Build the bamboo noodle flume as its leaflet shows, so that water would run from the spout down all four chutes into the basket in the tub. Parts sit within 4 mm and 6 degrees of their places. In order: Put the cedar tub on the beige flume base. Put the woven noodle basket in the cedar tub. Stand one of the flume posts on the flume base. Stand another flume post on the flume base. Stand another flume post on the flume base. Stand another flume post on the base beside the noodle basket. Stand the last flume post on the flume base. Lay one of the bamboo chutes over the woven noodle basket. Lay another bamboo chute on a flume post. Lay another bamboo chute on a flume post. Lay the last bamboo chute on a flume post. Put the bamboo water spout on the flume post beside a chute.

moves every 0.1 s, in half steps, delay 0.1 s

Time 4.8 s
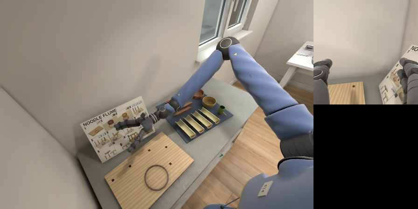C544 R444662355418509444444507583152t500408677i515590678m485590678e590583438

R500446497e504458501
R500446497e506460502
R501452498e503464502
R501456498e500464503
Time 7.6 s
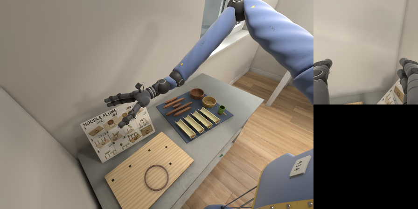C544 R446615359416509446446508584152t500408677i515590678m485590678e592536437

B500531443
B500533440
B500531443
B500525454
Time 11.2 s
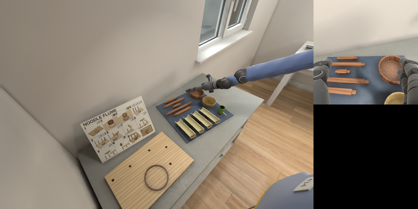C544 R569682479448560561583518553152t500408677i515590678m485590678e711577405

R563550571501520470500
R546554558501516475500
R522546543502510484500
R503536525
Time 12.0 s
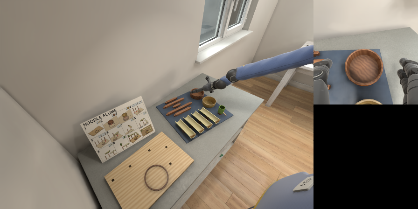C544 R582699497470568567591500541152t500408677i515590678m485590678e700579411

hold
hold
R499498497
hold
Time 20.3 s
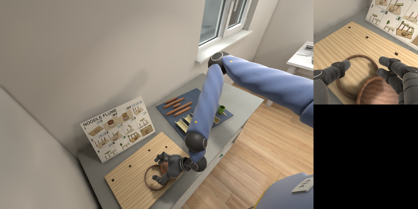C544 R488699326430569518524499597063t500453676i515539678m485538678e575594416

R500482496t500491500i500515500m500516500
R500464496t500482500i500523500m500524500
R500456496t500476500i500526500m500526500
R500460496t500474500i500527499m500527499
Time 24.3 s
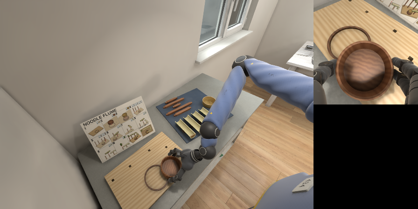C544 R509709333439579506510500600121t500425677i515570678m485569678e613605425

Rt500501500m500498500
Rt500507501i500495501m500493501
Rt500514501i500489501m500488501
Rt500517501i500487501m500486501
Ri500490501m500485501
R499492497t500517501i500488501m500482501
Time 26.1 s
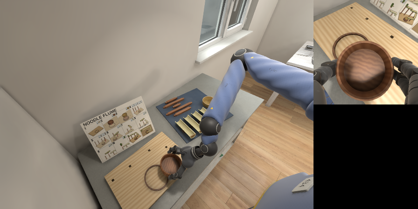C544 R508700333438579505509500600116t500429677i515568679m485567678e609596426

R434484464503484497500e434492488
R413488454504482491500e409514476
R413498454505486487500e394516468
R435518462507490488500e406514466
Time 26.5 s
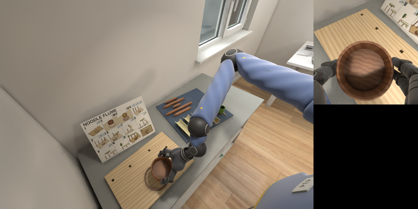C544 R493697325441581500497499600116t500429677i515568679m485567678e594594423

R461532474505494491500e440514477
R485536488e482522491
R497526497e506524500
R503512499
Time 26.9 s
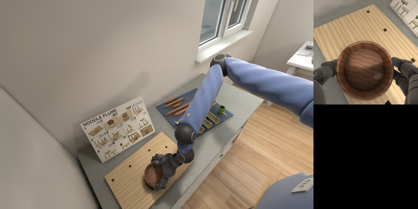C544 R486705321446584500494496600116t500429677i515568679m485567678e579597417

hold
hold
hold
hold
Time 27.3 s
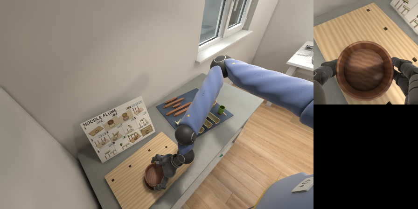C544 R486705321445584500494496600116t500429677i515568679m485567678e579599417

R499500497
hold
hold
R499498497
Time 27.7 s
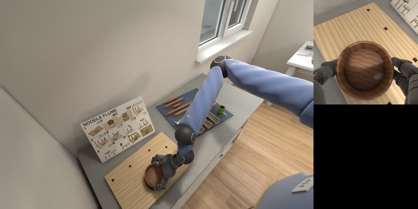C544 R486706321445584500494496600116t500429677i515568679m485567678e579599417

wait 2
R501506498
R502514501500502500500
R500516500
R498512499
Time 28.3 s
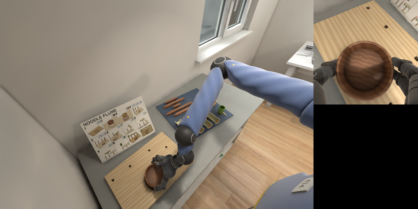C544 R486708322445584500495496600116t500429677i515568679m485567678e580601417

R499510497
R501510496
R501506496
hold
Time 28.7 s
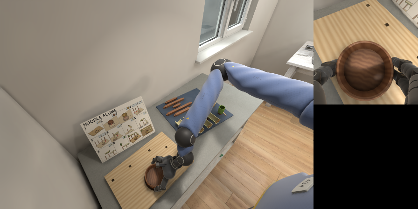C544 R486711322445584500495496600116t500429677i515568679m485567678e581604417

hold
Rt500513501i500491501m500487501
Rt500504500i500497500m500496500
Rt500499500i500501500m500501500
Rt500498500i500502500m500502500
Rt500497500i500503500m500503500
Rt500496500i500504500m500504500
Rt500490500i500512500m500513500
Rt500489500i500513500m500514500
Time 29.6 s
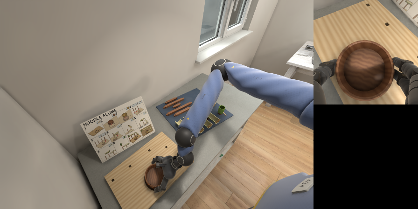C544 R486711322445584500495496600126t500423676i515573678m485572678e581604417

hold
hold
hold
hold
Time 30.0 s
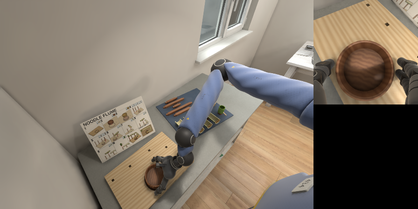C544 R486711322445584500495496600148t500414676i515585678m485585678e581604417

hold
hold
R501496498
R503482497
R506464496
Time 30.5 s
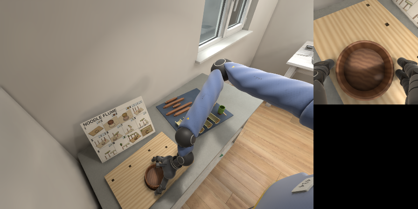C544 R486710322445584500495496600149t500414676i515585678m485585678e581604417

R510450497
R513444501500500500500
R526440516498504499500e526442516
R540442537497508497500
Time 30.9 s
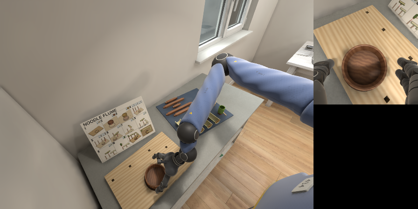C544 R489700322445583500495497600149t500414676i515585678m485585678e581597418

R557456565494514493500
R570474587491518490500
R577486602490520488500e642466537
R577494607490522488500e644470527
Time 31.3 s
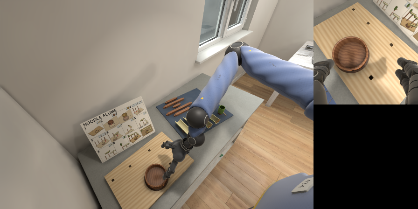C544 R502692337449586501506502600149t500414676i515585678m485585678e598586424

R575496606492524488500e641478518
R576496604492524488500e641482511
R575494606494524489500e635474507
R577498607494524489500
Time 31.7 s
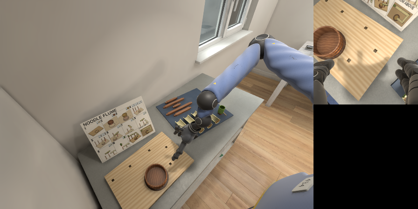C544 R519692360456590503523508597149t500414676i515585678m485585678e628580429

R575496606494524489500
R576496604494524489500e616484487
R575496606494526489500e605484484
R575494606494526489500e600488480
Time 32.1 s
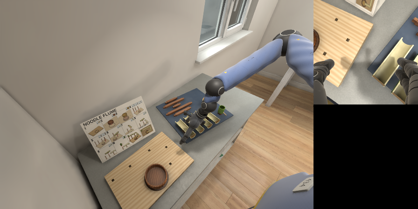C544 R535692384464593505541511591149t500414676i515585678m485585678e654577427

R578496605496524488500e592492478
R578494605498524489500e581490478
R576496604498526489500e571492478
R575496606497526490500e567494476
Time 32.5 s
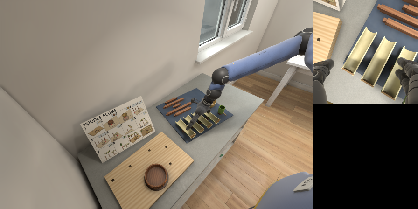C544 R552691407472596507557511581149t500414676i515585678m485585678e674574422

R575496606497526490500e555498478
R575494606497526490500e548496480
R576494604498526489500e541498483
R576494604500526489500e531500486
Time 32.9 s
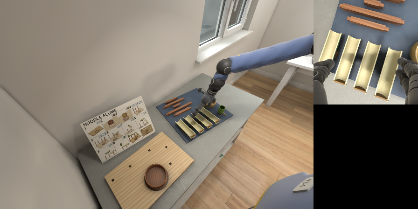C544 R571691433481598509574509567149t500414676i515585678m485585678e690573416

R576496604502526490500e528498487
R576498604502526490500e523502490
R574498603502526490500e516502493
R571502600502524490500e503502499
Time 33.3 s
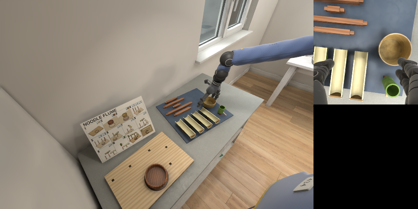C544 R586691453487599511584505553149t500414676i515585678m485585678e694572414

R560512585501520492500e495502502
R545522567503516493500
R524532539
R505532515
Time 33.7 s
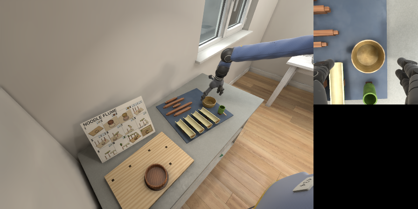C544 R598695470494599512591501541149t500414676i515585678m485585678e694573414

R496518500
R497504497
hold
hold
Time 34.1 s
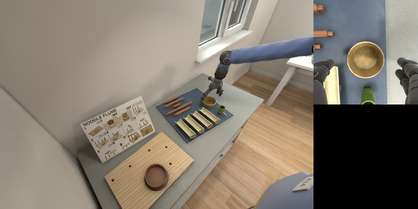C544 R598699471495599513591500541149t500414676i515585678m485585678e693574415

hold
hold
R497496497
hold
hold
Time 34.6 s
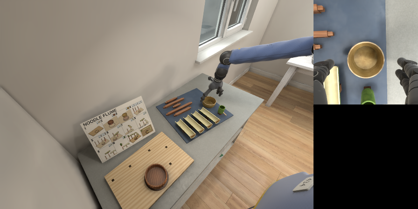C544 R597699471495599513591500541149t500414676i515585678m485585678e693574415

hold
R501512496500502500500t500506500i500496499m500494500
R501530496
R500538500502502501500i500496500m500494500
R499536502t500503500i500494500m500494500
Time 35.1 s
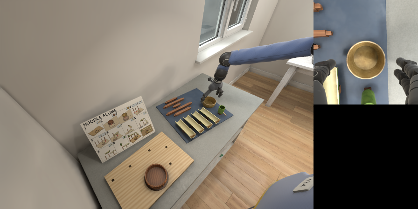C544 R598702471495599512591500540139t500418676i515581678m485580678e692575415

R499530502m500494500
R498522499t500502500i500495500m500494500
R499510497t500503500i500495500m500494500
Rt500503500i500495500m500494500
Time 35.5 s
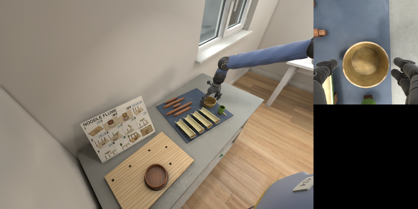C544 R597710472495599513592500540130t500422677i515575678m485573678e690578416

Rt500504500i500495500m500494500
Rt500504500i500494500m500494500
Rt500504500i500494500m500494500
Rt500504500i500494500m500494500
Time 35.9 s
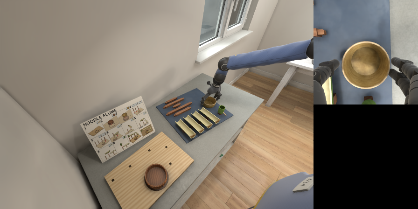C544 R597710471495599513592500540118t500426677i515569678m485566678e690578416

R501498498t500504500i500494500m500494500
Rt500504500i500494500m500494500
Rt500505500i500494500m500494500
R499496497t500499500i500494500m500499500
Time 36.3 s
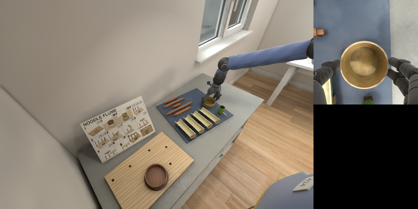C544 R597710472494599513592500540107t500431677i515561678m485560678e690579416

Rt500502500i500499500m500499500
Rt500509501i500495501m500494501
Rt500517501i500491501m500489501
Rt500520500i500487500m500485500
Ri500487500
R499494497t500519500i500485499m500484499
R499484497
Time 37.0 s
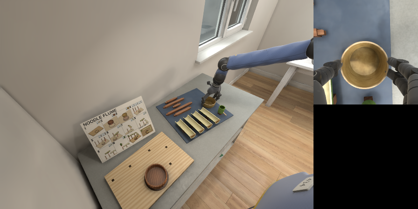C544 R597710472494599513592500540103t500433677i515559678m485559678e690578416

R500472496
R501466496
R501468496
R499480497
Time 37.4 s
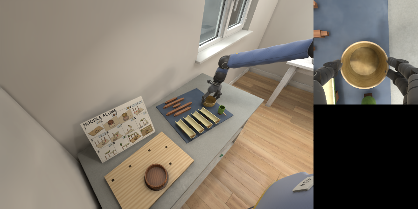C544 R597706472494599514592500540102t500433676i515558678m485558678e691577416

hold
hold
hold
hold
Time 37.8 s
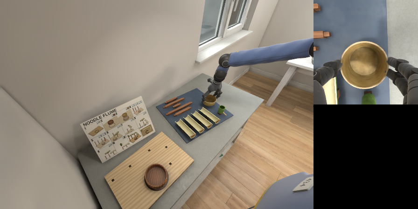C544 R597704472494599513592500540102t500433676i515558678m485558678e692577415

hold
R501496496
hold
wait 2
R495478490
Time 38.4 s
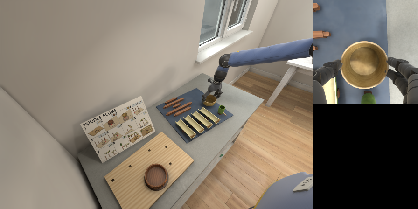C544 R597704472494599513592500540102t500433676i515558678m485558678e692577415

R487462478500498500500e500486500
R465458452500492500500e490482503
R443462425498488499500e482486508
R428466402499486497500e472492513
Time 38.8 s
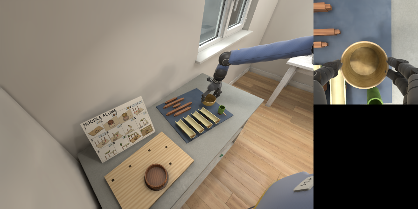C544 R592698465494599513590500543102t500433676i515558678m485558678e692574415

R419464392498484499500e457486518
R417470387498484499500e447488520
R417470387498484499500e443486521
R417474387498482499500
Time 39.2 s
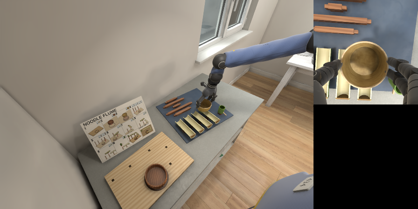C544 R576691442493599512585499553102t500433676i515558678m485558678e684571419

R417476387498482499500
R416476384498484499500e420488523
R416478384498484499500e406486522
R416482384498484499500e402488520
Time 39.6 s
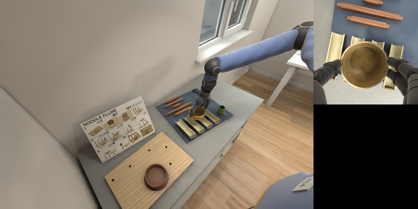C544 R558687419492599511578499563102t500433676i515558678m485558678e668568424

R416484384498484499500e395490517
R416484384497482501500e391492512
R415486386497482501500e384492507
R416488384498484499500e375494503
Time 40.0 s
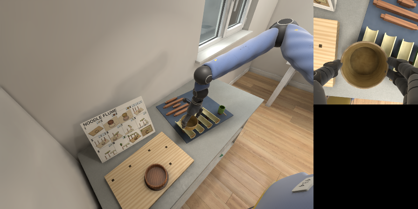C544 R540684395491599510569499572102t500433676i515558678m485558678e643565428

R416490384498484499500e369494495
R416492384499484502500
R418492385499484502500
R418492385497482501500
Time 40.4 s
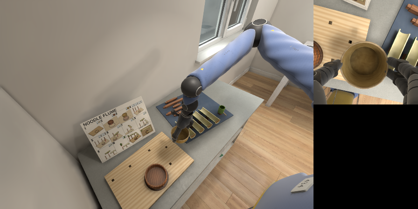C544 R522682371490599509560499580102t500433676i515558678m485558678e614563426

R416498384498482499500e364502465
R416502384500484500500e364504459
R416502384499484502500e369508450
R420508386499484502500e379518447
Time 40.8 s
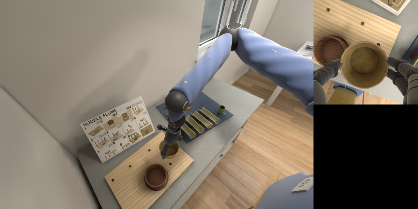C544 R504683347490599507550499587102t500433676i515558678m485558678e582562419

R423512389499484502500e384512440
R431522401499486502500e391488432
R445530421499488502500e412488439
R468534454e456512470
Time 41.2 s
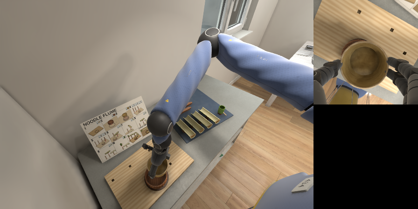C544 R488687325489599506540499592102t500433676i515558678m485558678e555562405

R491536486
R501522503
hold
hold
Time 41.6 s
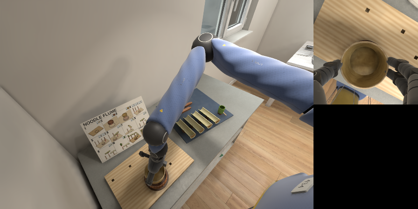C544 R486693322488599505538500592102t500433676i515558678m485558678e548565400

hold
R500498496
hold
R501500498
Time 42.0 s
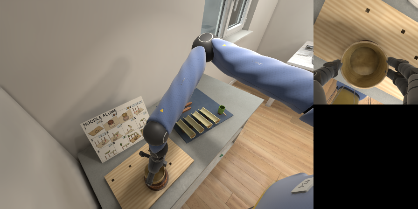C544 R485693322488599505538500592102t500433676i515558678m485558678e548565401

hold
hold
hold
R501512498
R502524501
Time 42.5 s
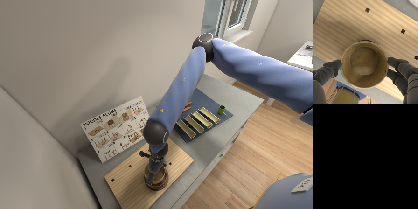C544 R486693322488599505538500592102t500433676i515558678m485558678e549566401

R502530501502500501500
R502528501
R503524499
R501518498
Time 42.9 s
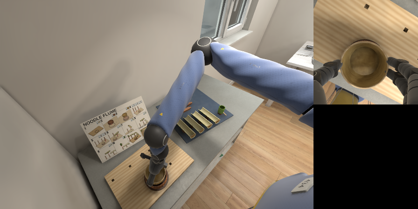C544 R486699322488599506538500592102t500433676i515558678m485558678e548570401

R499512497
R501512496
R501512496
R501514498
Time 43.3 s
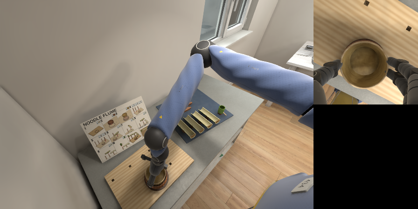C544 R486703323488599506538500592102t500433676i515558678m485558678e548573401

R499508497
hold
hold
hold
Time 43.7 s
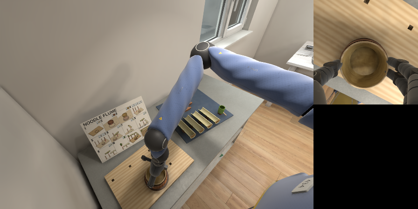C544 R486704322488599506538499592102t500433676i515558678m485558678e547574400

Rt500510501i500493500m500492500
Rt500499500i500499500m500499500
Rt500498500i500501500m500501500
Rt500498500i500503500m500503500
Rt500497500i500504500m500504500
R501502498t500494500i500509500m500510501
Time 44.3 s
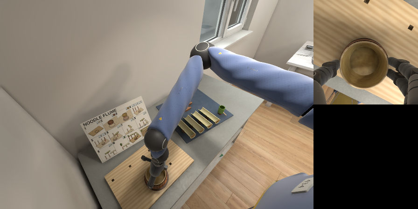C544 R486705322488599506538499592108t500430676i515561678m485560677e547574400

Rt500490499i500512500m500515500
Rt500494500i500509500m500514500
Rt500501500m500505500
Rt500504501m500499500
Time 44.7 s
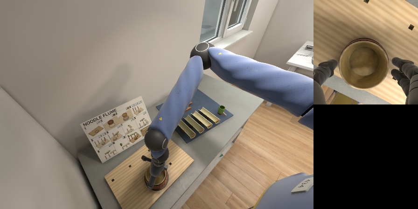C544 R486705323488599506538499592130t500421676i515572678m485576678e548575401

hold
Rt500502500m500498500
Rt500501500
hold
R501490496
R501476496
R504462495
R507452494
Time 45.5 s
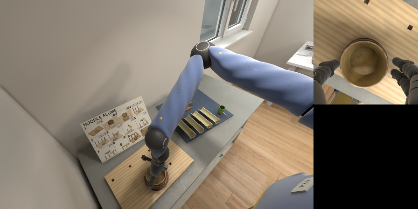C544 R486703322487599506539500592124t500426677i515572678m485573678e548573401

R507452494
R504460495e507468503
R501476496
R499488497
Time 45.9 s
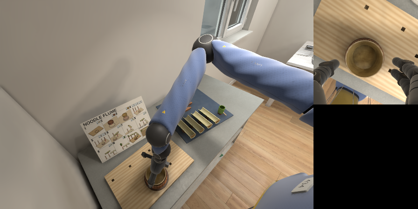C544 R488693322487599506538500592124t500426677i515572678m485573678e549565401

hold
hold
hold
R508500514501504498500t500508500i500491500m500490500
R516500532501510498500t500512500i500488500m500487500
